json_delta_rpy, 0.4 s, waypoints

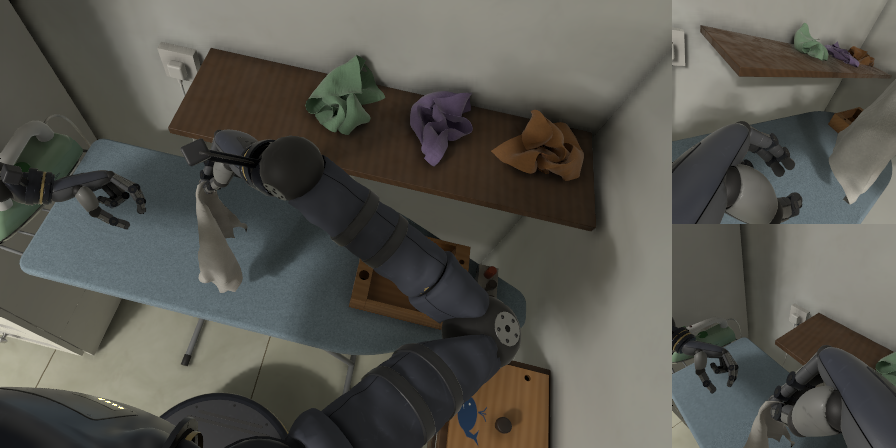R 452 -22 1246, -21 46 -87, 91 42 1, 0, tips 15 42 125, 23 49 125, 5 48 127, -10 43 56, -22 42 51. L 454 172 1053, -28 -77 -57, -94 34 0, 25, tips 15 -27 124, 24 -67 125, 7 -67 126, -10 -41 66, -21 -40 60. Base. Camera 120 -253 1833, 47 5 -88, 22 -97 7

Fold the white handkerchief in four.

{"right": {"thumb": {"thumb_x": 3.5, "thumb_y": 25.0, "thumb_z": -11.0}, "index": {"index_x": -3.2, "index_y": -13.2, "index_z": -5.9}, "middle": {"middle_x": -0.6, "middle_y": -13.3, "middle_z": -7.8}, "ring": {"ring_x": -0.2, "ring_y": 0.3, "ring_z": -0.3}, "little": {"little_x": 0.5, "little_y": -0.3, "little_z": 0.3}}, "left": {"thumb": {"thumb_x": -0.1, "thumb_y": -0.2, "thumb_z": 0.0}, "index": {"index_x": 0.0, "index_y": 0.0, "index_z": -0.2}, "middle": {"middle_x": 0.0, "middle_y": 0.1, "middle_z": 0.0}, "ring": {"ring_x": -0.1, "ring_y": 0.3, "ring_z": -0.6}, "little": {"little_x": -0.1, "little_y": 0.0, "little_z": -0.2}}}
